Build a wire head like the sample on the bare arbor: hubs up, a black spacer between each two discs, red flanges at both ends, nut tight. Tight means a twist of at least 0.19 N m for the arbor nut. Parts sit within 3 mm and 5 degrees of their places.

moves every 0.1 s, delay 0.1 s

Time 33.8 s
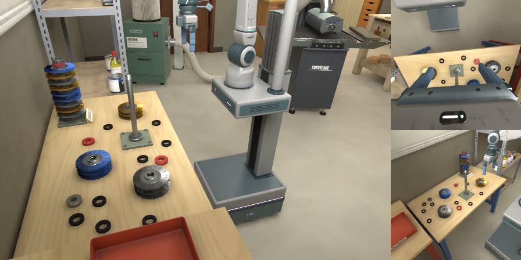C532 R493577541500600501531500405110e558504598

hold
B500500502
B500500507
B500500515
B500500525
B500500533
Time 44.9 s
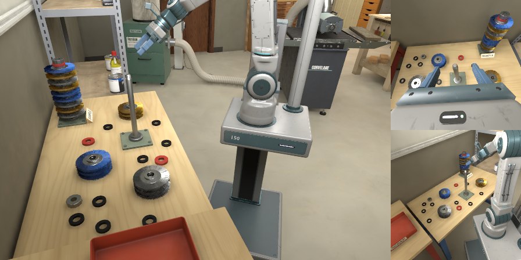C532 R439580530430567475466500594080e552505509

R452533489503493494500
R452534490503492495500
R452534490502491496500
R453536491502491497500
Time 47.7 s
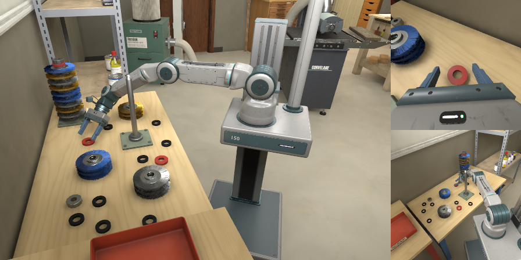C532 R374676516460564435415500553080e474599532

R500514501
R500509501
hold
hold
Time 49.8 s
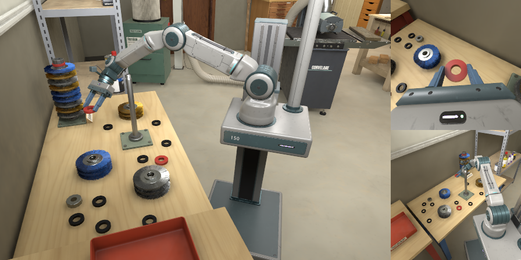C532 R384638521460564434415500552053e482562533

R524444504500502500500
R527446505
R531448504500502499500
R536451503500502500500
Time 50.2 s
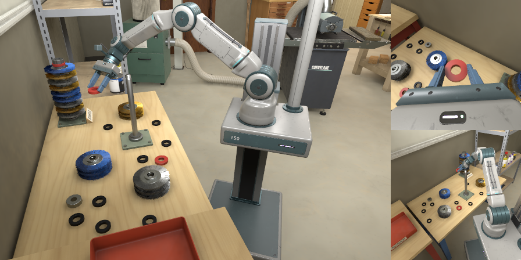C532 R394616522459564435416500554053e493543531

R541456501500502500500
R546462501499503500500
R549472501499503500500
R552485501499503500500
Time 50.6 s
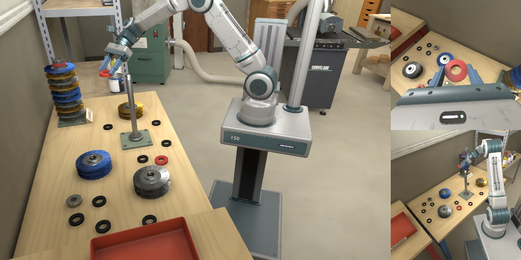C532 R410598523456564437418500557053e509526527

R546497501500502500500
R533504501500502500500
R518506500
R507504500
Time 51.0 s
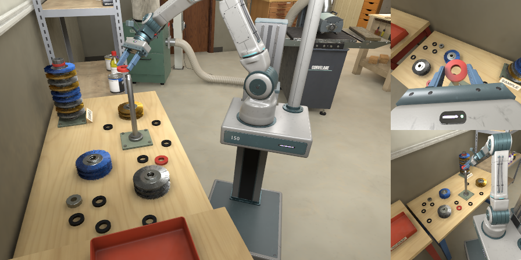C532 R428595523453564439420500560053e523516523

hold
hold
R501503501
R502507502
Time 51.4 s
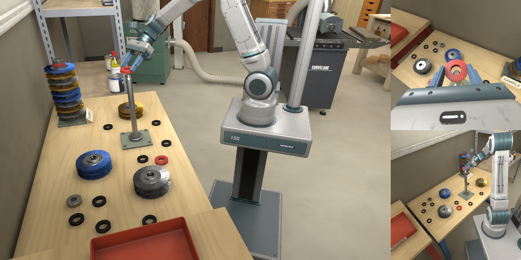C532 R429596523454564439420500560053e524516523

R502512502
R500515501
R500518500
R500521500
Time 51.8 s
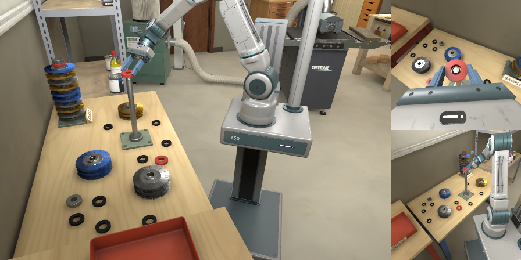C532 R430601524454564439420500560053e523517524

R501527500
R500532500
R500538500
R500541501
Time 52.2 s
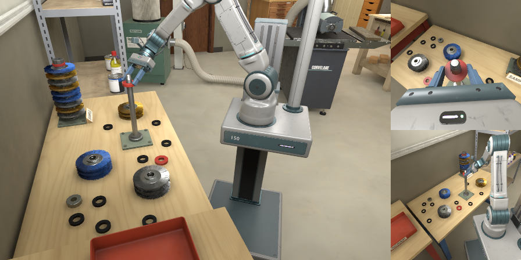C532 R430613524454564438420500560053e518520527

R501544500e481517516
R500544500
R500543500
R501544500
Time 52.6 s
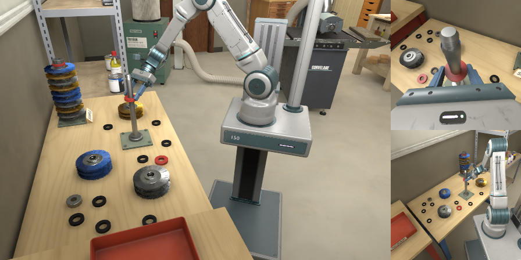C532 R430628524454564438420500560053e510527532

R501544500
R501544500
R500543500
R500543500
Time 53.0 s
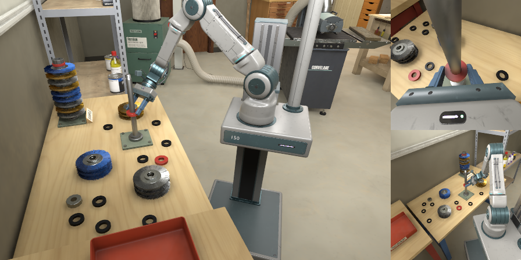C532 R430646524453564438420500560053e502537538

R500542500
R500540500
R501535500
R501529500e491523511
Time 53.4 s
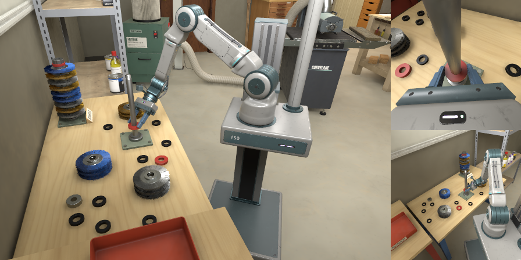C532 R429665524454564438420500560053e494548543

R500521501e494517509
R500515501500500500527e496512506
R500507500
hold
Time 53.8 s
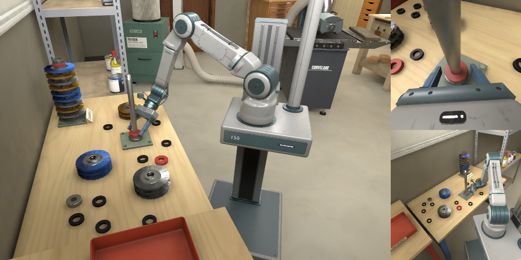C532 R429673524453563438420500560071e491556546

hold
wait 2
R505499505500501499500
R513497511500502500490
R528494512500504500500
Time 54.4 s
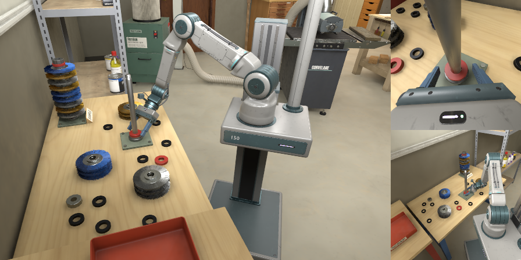C532 R430673524454564438420500561080e491556547

R541491505500504500500
R543489485
R537489465501500499500
R525490449501498499500
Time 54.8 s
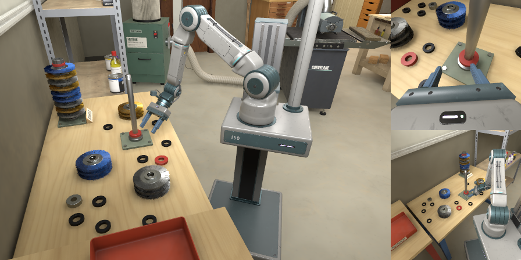C532 R446670523450564441423500564070e498549549

R515491443501497499500
R509492441500496499500
R506492440500496499500e494490473
R506492439500496500500e494492472
